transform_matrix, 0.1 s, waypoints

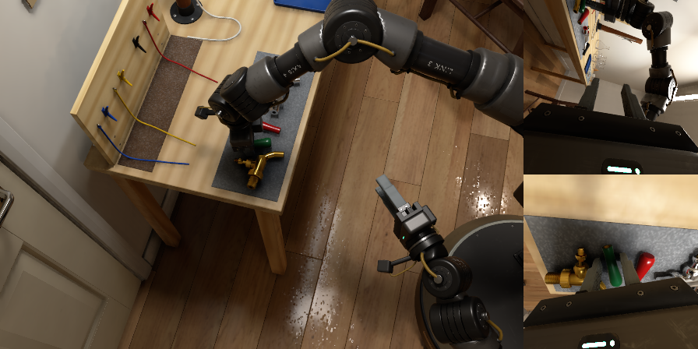R 526 -598 16, -7 4 -100, -46 -89 0, 33. L 370 -302 167, -1 -100 -3, 7 -3 100, 40. Camera 711 6 1231, -13 -39 -91, -87 48 -8
right matrix: 0.886 -0.459 -0.066 0.526 -0.457 -0.889 0.036 -0.598 -0.075 -0.002 -0.997 0.016; gripper: 0.033
left matrix: 0.997 0.075 -0.009 0.370 -0.007 -0.026 -1.000 -0.302 -0.075 0.997 -0.026 0.167; gripper: 0.040

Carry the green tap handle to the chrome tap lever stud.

right matrix: 0.886 -0.458 -0.066 0.528 -0.457 -0.889 0.036 -0.599 -0.075 -0.002 -0.997 0.051
left matrix: 0.998 0.059 -0.008 0.370 -0.007 -0.024 -1.000 -0.302 -0.059 0.998 -0.024 0.167
